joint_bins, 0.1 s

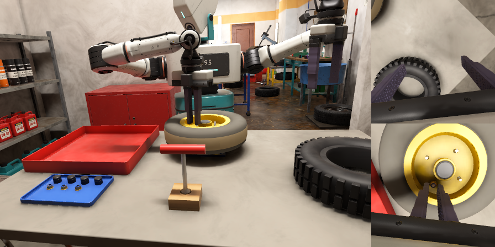R joints 102 29 -85 107 103 -98 115, 400 -88 969, 0 -1 -100, 58 81 -1, 18. L joints 123 52 -98 87 -71 108 -111, 463 317 1078, 0 1 -100, -53 85 0, 128. Torso joints 303. Base. Camera 1179 -169 1197, -95 6 -29, 8 99 -6

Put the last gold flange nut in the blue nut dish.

126 127 127 129 126 130 129 37 128 128 128 128 128 128 128 255 128 128 128 128
